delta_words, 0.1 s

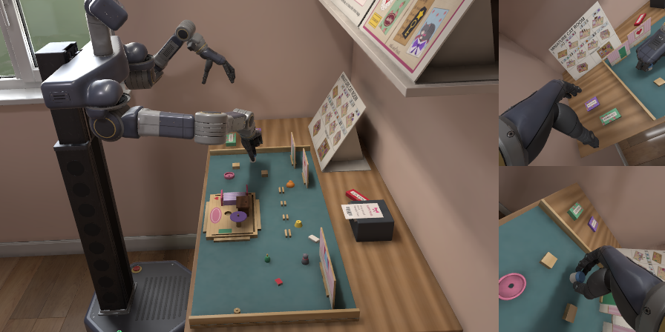R -25 829 1548, 21 98 1, -1 0 100, 18, tips 15 30 125, 24 63 125, 6 63 126, -10 42 58, -22 41 53. L -157 607 1802, 0 100 0, -100 0 -2, 96, tips 15 12 123, 21 -106 124, 4 -106 125, -13 -107 122, -28 -104 102. Base. Camera 1697, -2 49 87, 100 4 0

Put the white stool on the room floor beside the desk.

R left 1 near 3 close 15t500507498i499496499m500496498r499501499l500500499 L right 0 tipaway 0 B500500500
